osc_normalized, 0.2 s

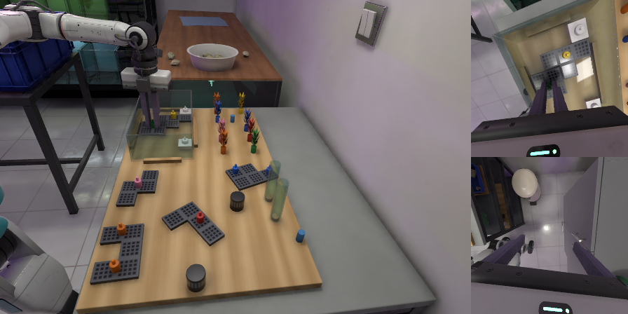R 460 -420 233, 0 0 -100, 0 -100 0, 128. L 249 532 45, 0 0 -100, 100 4 0, 15. Base. Camera 542 -206 486, -3 81 -59, 100 8 6

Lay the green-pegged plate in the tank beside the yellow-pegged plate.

[0.000, 0.000, 0.000, 0.000, 0.000, 0.000, -1.00, 0.000, 0.000, 0.000, 0.000, 0.000, 0.000, 0.62, 0.000, 0.000, 0.000]
